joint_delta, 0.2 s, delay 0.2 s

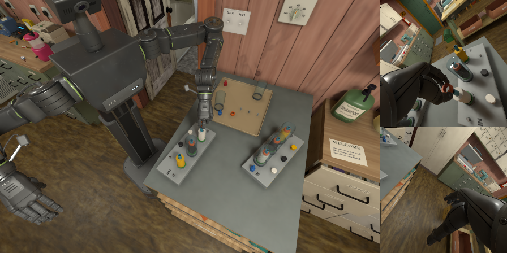R joints 109 113 -81 140 -92 79 -152, 324 -383 1174, 0 0 -100, 100 0 0, 81, tips 13 -10 103, 18 89 104, 3 90 105, -11 90 102, -24 88 86. L joints 88 70 -99 132 71 -47 19, 414 160 1032, 0 0 -100, -64 76 0, 18, tips 13 -22 105, 20 -52 105, 5 -53 106, -8 -36 47, -18 -35 43. Torso joints 800. Base. Camera 697 -198 1651, -41 41 -81, 75 67 -4

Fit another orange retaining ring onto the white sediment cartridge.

Rt500500500 L487494494491486513501485t501484496i499507498m500509496r500500500l500501500 B500500500
